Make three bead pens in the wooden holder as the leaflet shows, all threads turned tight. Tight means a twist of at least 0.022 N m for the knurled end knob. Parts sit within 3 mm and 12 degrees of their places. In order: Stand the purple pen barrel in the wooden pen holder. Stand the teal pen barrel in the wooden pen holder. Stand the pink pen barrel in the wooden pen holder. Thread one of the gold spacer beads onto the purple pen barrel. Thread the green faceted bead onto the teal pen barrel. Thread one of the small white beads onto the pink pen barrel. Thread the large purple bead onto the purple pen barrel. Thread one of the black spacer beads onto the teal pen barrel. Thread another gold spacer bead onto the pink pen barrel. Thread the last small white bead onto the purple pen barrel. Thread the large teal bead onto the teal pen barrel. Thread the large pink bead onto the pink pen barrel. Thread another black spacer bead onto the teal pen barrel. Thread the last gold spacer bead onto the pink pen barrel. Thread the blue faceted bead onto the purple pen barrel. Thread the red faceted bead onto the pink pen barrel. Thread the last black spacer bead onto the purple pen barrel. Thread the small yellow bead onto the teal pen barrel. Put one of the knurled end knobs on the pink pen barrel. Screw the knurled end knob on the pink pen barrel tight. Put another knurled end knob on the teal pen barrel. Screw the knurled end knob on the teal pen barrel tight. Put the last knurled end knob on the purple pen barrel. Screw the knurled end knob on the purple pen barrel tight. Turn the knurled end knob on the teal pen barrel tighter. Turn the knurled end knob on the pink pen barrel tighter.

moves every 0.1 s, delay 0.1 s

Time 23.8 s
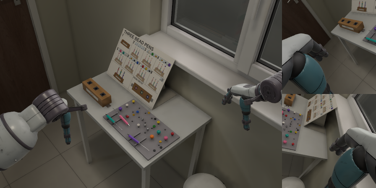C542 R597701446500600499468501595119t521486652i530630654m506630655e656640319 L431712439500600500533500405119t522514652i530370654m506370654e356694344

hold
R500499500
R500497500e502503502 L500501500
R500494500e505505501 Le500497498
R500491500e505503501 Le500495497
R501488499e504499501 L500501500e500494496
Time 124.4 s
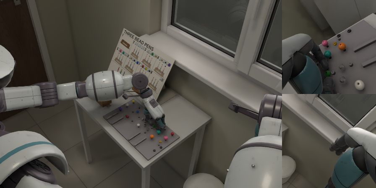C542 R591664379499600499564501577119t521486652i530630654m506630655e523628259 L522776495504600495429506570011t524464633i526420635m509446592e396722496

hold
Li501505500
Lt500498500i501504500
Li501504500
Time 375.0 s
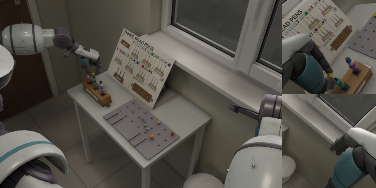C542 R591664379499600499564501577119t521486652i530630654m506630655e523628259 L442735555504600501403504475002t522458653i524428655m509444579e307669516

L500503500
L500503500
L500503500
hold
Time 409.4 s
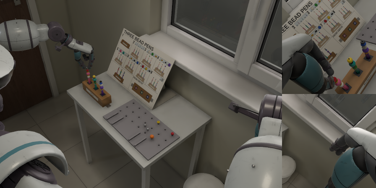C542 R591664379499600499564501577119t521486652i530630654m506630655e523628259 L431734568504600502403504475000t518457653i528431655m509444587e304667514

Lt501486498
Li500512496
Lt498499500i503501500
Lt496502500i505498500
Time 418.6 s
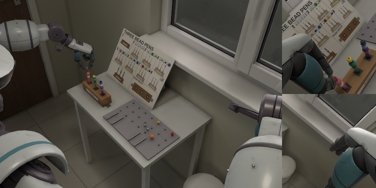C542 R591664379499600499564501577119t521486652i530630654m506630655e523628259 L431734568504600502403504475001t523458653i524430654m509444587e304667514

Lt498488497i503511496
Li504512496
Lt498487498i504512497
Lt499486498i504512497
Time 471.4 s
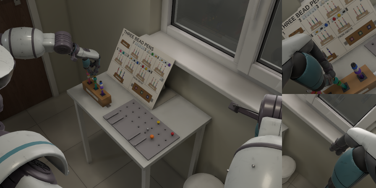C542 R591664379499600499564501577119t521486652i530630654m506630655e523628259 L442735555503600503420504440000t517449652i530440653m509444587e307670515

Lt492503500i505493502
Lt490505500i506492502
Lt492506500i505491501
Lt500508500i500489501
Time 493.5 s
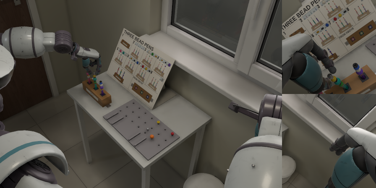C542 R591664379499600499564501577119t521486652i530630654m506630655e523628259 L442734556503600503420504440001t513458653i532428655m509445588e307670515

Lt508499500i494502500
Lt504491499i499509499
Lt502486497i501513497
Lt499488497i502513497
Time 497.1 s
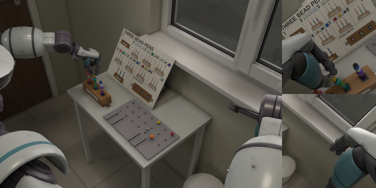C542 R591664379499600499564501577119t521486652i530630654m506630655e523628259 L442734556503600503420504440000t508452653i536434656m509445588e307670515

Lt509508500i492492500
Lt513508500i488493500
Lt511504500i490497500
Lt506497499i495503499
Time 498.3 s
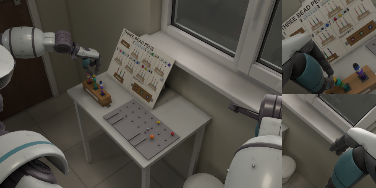C542 R591664379499600499564501577119t521486652i530630654m506630655e523628259 L442734556503600503420504440000t518457653i526431655m509445588e307670515

Lt500485498i503513497
Li502513497
Lt502487498
Lt497498499i503502499
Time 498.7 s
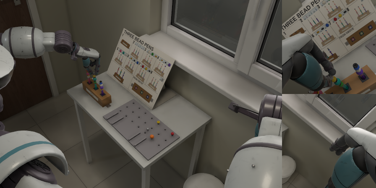C542 R591664379499600499564501577119t521486652i530630654m506630655e523628259 L442734556503600503420504440000t512452653i532434656m509445588e307670515

Lt496501500i505499500
Lt496503500i504497500
Lt500505500i501495500
Lt506507500i494492500
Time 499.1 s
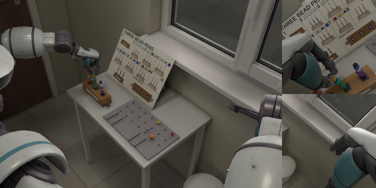C542 R591664379499600499564501577119t521486652i530630654m506630655e523628259 L442734556503600503420504440000t508453653i537433655m509445588e307670515

Lt512508500i489492500
Lt513506500i489494500
Lt508500499i493501499
Lt504493499i498508499
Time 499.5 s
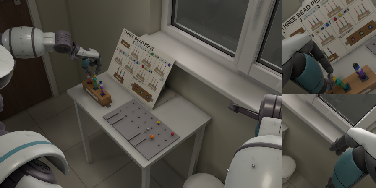C542 R591664379499600499564501577119t521486652i530630654m506630655e523628259 L442734556503600503420504440005t520461653i525425655m509445588e307670515

Lt502487498i501513498
Lt499488497i502513497
Lt499489497
L500501500t498489497
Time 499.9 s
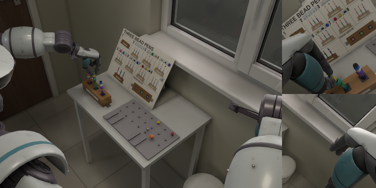C542 R591664379499600499564501577119t521486652i530630654m506630655e523628259 L442734556503600503420504440000t521457653i524429656m509445588e307670515

Lt498488497i503512496
Lt498487497i504512496
Lt499486497i504512496
Lt501486498i504513497
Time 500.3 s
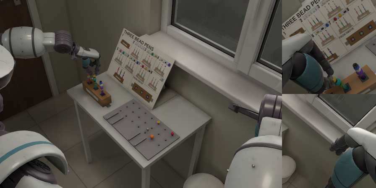C542 R591664379499600499564501577119t521486652i530630654m506630655e523628259 L442734556503600503420504440000t516456653i527431655m509445588e307670515

Lt502486498
Lt503487498i502513497
Lt497497500i502502500
Lt496500500i504500500
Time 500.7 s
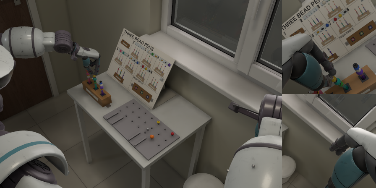C542 R591664379499600499564501577119t521486652i530630654m506630655e523628259 L442734556503600503420504440000t512451653i533435656m509445588e307670515

Lt495502500i504498500
Lt498504500i502496500
Lt503507500i497493500
Lt510508500i491492500
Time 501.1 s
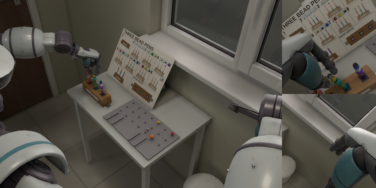C542 R591664379499600499564501577119t521486652i530630654m506630655e523628259 L442735556503600503420504440000t508453653i536432656m509445588e307670515

Lt513507500i488493500
Lt511503499i492498499
Lt506496499i496505499
Lt503489498i501511498
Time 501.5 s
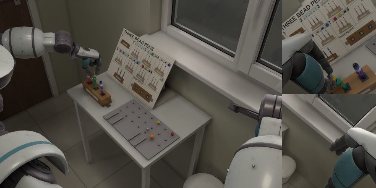C542 R591664379499600499564501577119t521486652i530630654m506630655e523628259 L442734556503600503420504440004t521460653i525426655m509445588e307670515

Lt502487497i502513497
Lt499488498i502512497
Lt498489497
Li502512496
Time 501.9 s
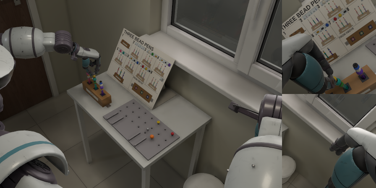C542 R591664379499600499564501577119t521486652i530630654m506630655e523628259 L442734556503600503420504440000t522457653i525429656m509445588e307670515

Lt498488497i503513496
Lt498487497i504513496
Lt499486497i504513496
Lt500486498i503513497
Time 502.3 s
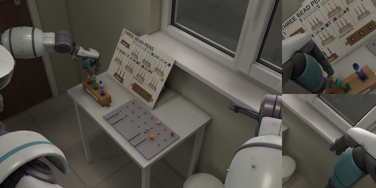C542 R591664379499600499564501577119t521486652i530630654m506630655e523628259 L442734556503600503420504440000t517456653i527431655m509445588e307670515

Lt501486498i502513497
hold
Lt496500500i504499500
Lt493504500i506492502
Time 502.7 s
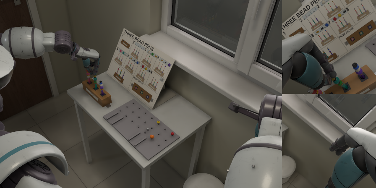C542 R591664379499600499564501577119t521486652i530630654m506630655e523628259 L442734556503600503420504440000t514448653i531442653m509445588e307670515

Lt493505500i505490502
Lt499507500i500490501
Lt507509500i494492500
Lt512508500i489493500
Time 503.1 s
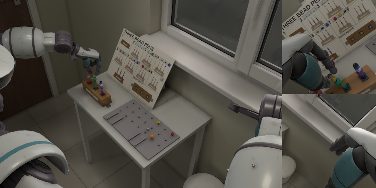C542 R591664379499600499564501577119t521486652i530630654m506630655e523628259 L442735556503600503420504440000t509454653i535431655m509445588e307670515

Lt512505500i490496500
Lt508499499i494502499
Lt504491498i499509498
Lt502487498i501513498
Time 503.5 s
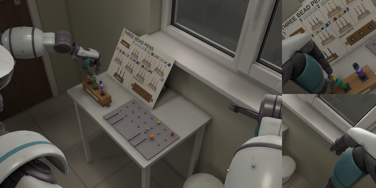C542 R591664379499600499564501577119t521486652i530630654m506630655e523628259 L442734556503600503420504440003t522459653i524427655m509445588e307670515

Lt499488498i502512498
Li502512497
Lt498488497i503512496
Lt498488497i503512496
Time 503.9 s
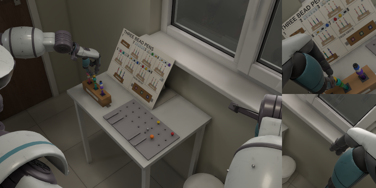C542 R591664379499600499564501577119t521486652i530630654m506630655e523628259 L442734556503600503420504440000t521457653i524430656m509445588e307670515

Lt498487497i504512496
Lt498486497i504513496
Lt498485497
Li502512497
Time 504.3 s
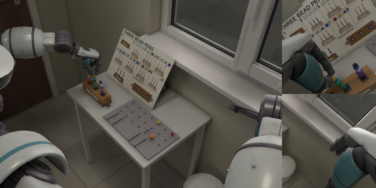C542 R591664379499600499564501577119t521486652i530630654m506630655e523628259 L442734556503600503420504440000t517453653i530433655m509445588e307670515

Lt501489498i501509498
Lt494501500i503495502
Lt491503500i505493502
Lt491504500i506491502
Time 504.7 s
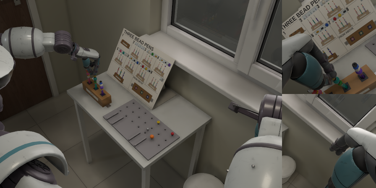C542 R591664379499600499564501577119t521486652i530630654m506630655e523628259 L442734556503600503420504440000t514450653i532440654m509445588e307670515

Lt497506500i503492501
Lt504508500i496492500
L500500500t511508500i490492500
Lt513507500i489494500
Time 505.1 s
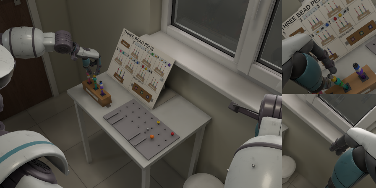C542 R591664379499600499564501577119t521486652i530630654m506630655e523628259 L442734556503600503420504440000t511456653i534430655m509445588e307670515

Lt509502500i492499500
Lt505494499i497506499
Lt502488498i500512498
Lt502487497i502513497
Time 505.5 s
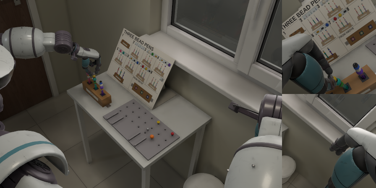C542 R591664379499600499564501577119t521486652i530630654m506630655e523628259 L442735556503600503420504440001t522458653i524428655m509445588e307670515

Lt499489497i502512497
Lt498489497
Lt498488497i503512496
Lt498487497i504512496
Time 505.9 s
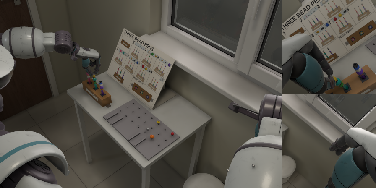C542 R591664379499600499564501577119t521486652i530630654m506630655e523628259 L442734556503600503420504440000t521457653i524430655m509445588e307670515

Lt498486497
Lt498486497i504513496
Lt499486498i503513497
hold
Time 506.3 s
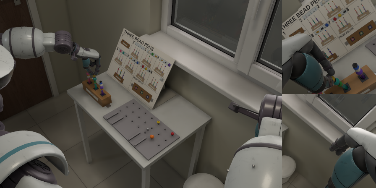C542 R591664379499600499564501577119t521486652i530630654m506630655e523628259 L442734556503600503420504440000t517454653i529433655m509445588e307670515

Li500507498
Lt492502500i504493502
Lt490504500i506491502
Lt492505500i505490502
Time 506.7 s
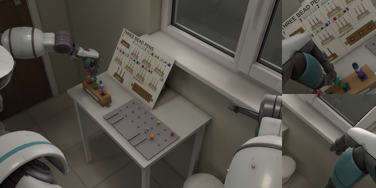C542 R591664379499600499564501577119t521486652i530630654m506630655e523628259 L442734556503600503420504440000t513450653i533440654m509445588e307670515

Lt500507500i499491501
L500500500t508509500i492492500
Lt513508500i489493500
Lt511504499i491497500
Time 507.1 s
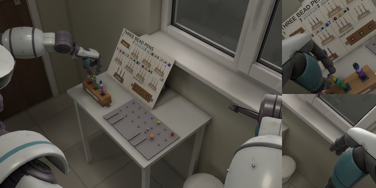C542 R591664379499600499564501577119t521486652i530630654m506630655e523628259 L442735556503600503420504440001t513458653i531428655m509445588e307670515

Lt507497499i496503500
Lt503490498i499510498
Lt502487497i501513497
Lt499488498i502512497
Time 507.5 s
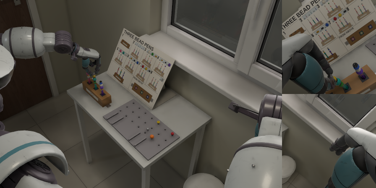C542 R591664379499600499564501577119t521486652i530630654m506630655e523628259 L442735556503600503420504440000t522457653i524429655m509445588e307670515

Li502512497
Lt498489497i503512496
Lt498488497
Lt498487497i504513496
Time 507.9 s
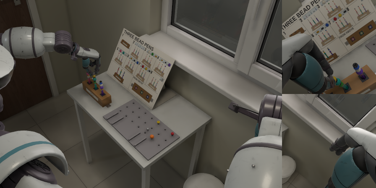C542 R591664379499600499564501577119t521486652i530630654m506630655e523628259 L442734556503600503420504440000t520456653i525430655m509445588e307670515

Lt498486497i504513496
hold
Lt500487498i502511497
Lt500489498
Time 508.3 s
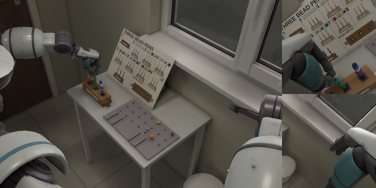C542 R591664379499600499564501577119t521486652i530630654m506630655e523628259 L442735556503600502420504440000t517450653i530439653m509445588e307670515

Lt493501501i504494503
Lt490504500i506492503
Li506491502
Lt498506500i502492501
